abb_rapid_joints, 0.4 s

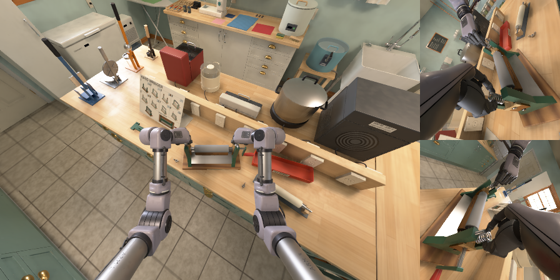R joints 26 -3 92 33 -89 -76, 596 -151 238, 34 0 -94, 20 98 7, 6, tips 14 32 124, 22 61 125, 5 44 67, -11 40 59, -27 38 54. L joints 26 -6 91 31 -89 -76, 596 132 238, 34 0 -94, -20 98 -7, 6, tips 14 -32 124, 22 -61 125, 5 -44 67, -11 -40 59, -27 -37 55. Torso joints 796. Base. Head 0 60. Camera 227 0 902, 50 0 -87, 0 -100 0
T_ROB_R: MoveAbsJ [26.1,-2.7,91.8,33.4,-89.2,-75.7], vmax, fine, tool0;
T_ROB_R: g_MoveTo 5.7;
T_ROB_R: Set_thumb [14.3,31.8,123.8];
T_ROB_R: Set_index [21.7,61.4,124.7];
T_ROB_R: Set_middle [5.0,43.6,66.7];
T_ROB_R: Set_ring [-11.5,40.1,59.3];
T_ROB_R: Set_little [-27.3,38.0,53.6];
T_ROB_L: MoveAbsJ [26.2,-5.6,91.5,30.6,-89.0,-75.9], vmax, fine, tool0;
T_ROB_L: g_MoveTo 5.6;
T_ROB_L: Set_thumb [14.1,-31.9,123.7];
T_ROB_L: Set_index [21.7,-61.3,125.0];
T_ROB_L: Set_middle [5.0,-43.6,67.4];
T_ROB_L: Set_ring [-11.5,-40.1,59.1];
T_ROB_L: Set_little [-27.1,-37.4,54.6];
Set_torso [795.7];
Set_base [0.0,0.0,0.0];
Set_head [0.0,60.1];

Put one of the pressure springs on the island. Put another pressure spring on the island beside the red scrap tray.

T_ROB_R: MoveAbsJ [28.8,-2.9,96.6,33.4,-95.3,-71.5], vmax, fine, tool0;
T_ROB_R: g_MoveTo 0.0;
T_ROB_R: Set_thumb [16.8,41.0,121.6];
T_ROB_R: Set_index [20.7,52.5,121.7];
T_ROB_R: Set_middle [5.0,43.6,64.2];
T_ROB_R: Set_ring [-11.5,41.2,56.5];
T_ROB_R: Set_little [-27.2,38.7,51.9];
T_ROB_L: MoveAbsJ [29.0,-6.0,96.0,30.3,-95.2,-71.9], vmax, fine, tool0;
T_ROB_L: g_MoveTo 0.0;
T_ROB_L: Set_thumb [16.6,-41.2,121.3];
T_ROB_L: Set_index [20.8,-52.8,122.1];
T_ROB_L: Set_middle [5.0,-43.6,64.7];
T_ROB_L: Set_ring [-11.5,-41.2,57.1];
T_ROB_L: Set_little [-27.1,-38.5,52.7];
